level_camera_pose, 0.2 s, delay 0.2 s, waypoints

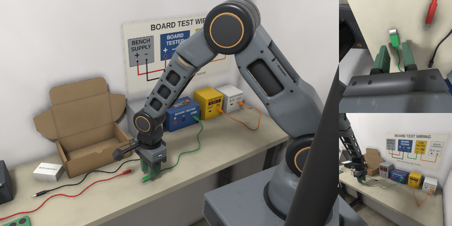R -58 588 639, -2 100 -2, -62 0 78, 28. Base. Camera 623, 0 51 86, 100 0 0
R486647410498600498438500578028 B500500500

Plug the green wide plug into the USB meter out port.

R486648410498600498438500578028
